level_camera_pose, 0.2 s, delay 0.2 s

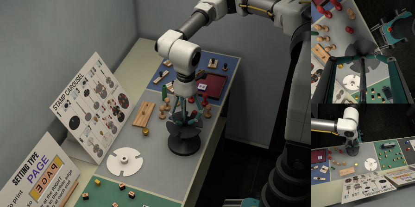R 60 1015 942, -1 100 -1, 12 -1 -99, 21, tips 0 -17 199, 15 8 198, -15 7 199. Base. Camera 1140, -3 70 71, 100 4 0
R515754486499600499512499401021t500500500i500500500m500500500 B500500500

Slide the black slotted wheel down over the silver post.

R515754486499600499512499401028t500496500i503502500m497502500
